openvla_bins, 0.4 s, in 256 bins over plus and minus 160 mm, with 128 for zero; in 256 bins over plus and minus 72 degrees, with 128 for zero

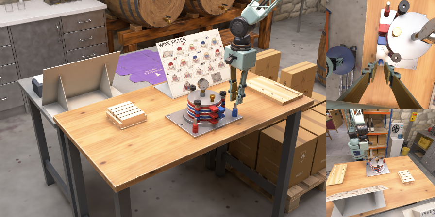R 336 -51 1746, 2 87 49, -55 -40 73, 28. Camera 899, -2 -87 -48

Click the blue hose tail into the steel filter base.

134 65 93 128 129 128 98
